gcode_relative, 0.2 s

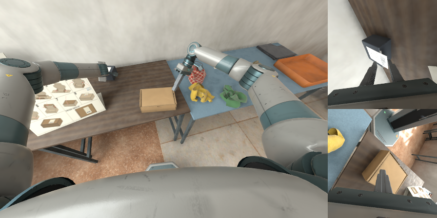R 642 -129 121, -32 44 -84, -49 68 54, 0. L 888 414 95, 68 40 -61, -70 11 -71, 41. Base. Head -6 57. Camera 127 -6 676, 54 -5 -84, -10 -100 0

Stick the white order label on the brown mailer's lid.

T2 G91 G1 X0.0 Y0.2 Z-0.9 A0.0 B0.0 C0.0 S16.1
